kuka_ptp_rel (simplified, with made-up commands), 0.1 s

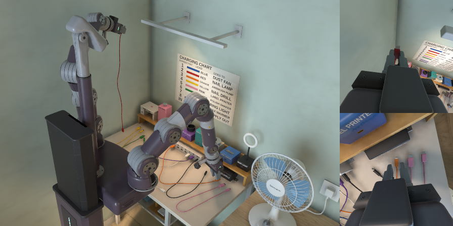R joints 14 47 -3 120 16 -1 -16, 473 -296 41, 28 -8 -96, -26 -97 0, 22. L joints 28 -7 -28 97 12 53 -19, 380 317 674, 87 28 -42, 26 -96 -11, 15. Torso joints 662. Base. Camera -642 -956 1154, 64 57 -51, 69 -73 4

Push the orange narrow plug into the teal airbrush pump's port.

R: PTP_REL {A1 -0.88, A2 3.43, A3 -5.04, A4 2.15, A5 23.76, A6 -1.43, A7 -20.03}
L: GRIP(0.0)
